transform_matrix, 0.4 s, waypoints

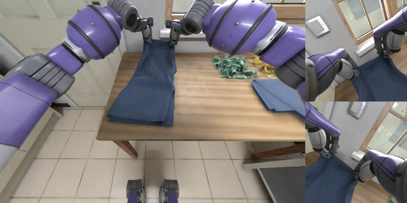R 726 -94 967, 31 14 -94, 95 1 31, 0, tips 12 45 122, 17 55 125, 3 55 125, -13 49 121. L 737 15 970, 27 -21 -94, -93 20 -31, 0, tips 16 -47 122, 19 -59 126, 4 -54 124, -12 -51 122. Base. Head 0 54. Camera 182 0 1215, 58 0 -81, 0 -100 0
right matrix: -0.051 0.950 0.308 0.726 0.990 0.009 0.138 -0.094 0.128 0.312 -0.941 0.967; gripper: 0.000; thumb: 0.012 0.045 0.122; index: 0.017 0.055 0.125; middle: 0.003 0.055 0.125; ring: -0.013 0.049 0.121
left matrix: -0.255 -0.929 0.267 0.737 -0.957 0.202 -0.209 0.015 0.140 -0.309 -0.941 0.970; gripper: 0.000; thumb: 0.016 -0.047 0.122; index: 0.019 -0.059 0.126; middle: 0.004 -0.054 0.124; ring: -0.012 -0.051 0.122
base: 0.000 0.000 0.000
head: -0.002 0.950

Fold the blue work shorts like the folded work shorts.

right matrix: -0.046 0.954 0.297 0.758 0.991 0.005 0.137 -0.096 0.129 0.300 -0.945 0.915; thumb: 0.018 0.067 0.111; index: 0.020 0.037 0.118; middle: 0.005 0.048 0.121; ring: -0.013 0.050 0.121
left matrix: -0.254 -0.934 0.253 0.769 -0.957 0.204 -0.208 0.013 0.143 -0.295 -0.945 0.918; thumb: 0.019 -0.067 0.111; index: 0.020 -0.040 0.118; middle: 0.004 -0.048 0.121; ring: -0.013 -0.051 0.122
